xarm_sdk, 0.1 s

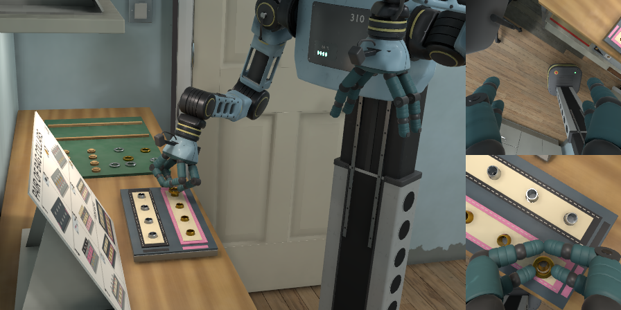R 430 -235 899, 40 0 -92, 1 -100 0, 0, tips 19 -6 108, 19 7 109, -19 17 110, -19 -17 109. L 431 290 1210, 0 0 -100, 0 -100 0, 112, tips 19 66 131, 19 -66 131, -19 -66 131, -19 66 131. Base. Camera 1326 813 1494, -68 -65 -34, -70 71 5
right.set_servo_cartesian([430.0, -235.0, 899.1, -179.9, -23.4, 0.4])
right.set_gripper_position(0)
right.move_thumb(18.6, -6.0, 108.3)
right.move_index(18.6, 7.2, 108.8)
right.move_middle(-18.6, 17.0, 109.6)
right.move_ring(-18.6, -17.3, 109.4)
left.set_servo_cartesian([431.0, 289.6, 1209.5, 179.9, 0.1, 0.0])
left.set_gripper_position(850)
left.move_thumb(18.6, 66.1, 131.0)
left.move_index(18.6, -66.1, 131.0)
left.move_middle(-18.6, -66.1, 131.0)
left.move_ring(-18.6, 66.1, 131.0)
base.move(0.0, 0.0, 0.0)

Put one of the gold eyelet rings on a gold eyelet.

right.set_servo_cartesian([430.0, -235.6, 892.7, -179.9, -23.4, 0.4])
right.move_thumb(18.6, -5.2, 107.9)
right.move_index(18.6, 5.5, 107.8)
right.move_middle(-18.6, 13.5, 107.9)
right.move_ring(-18.6, -13.8, 107.6)
left.set_servo_cartesian([431.1, 289.6, 1209.5, 179.9, 0.1, 0.0])
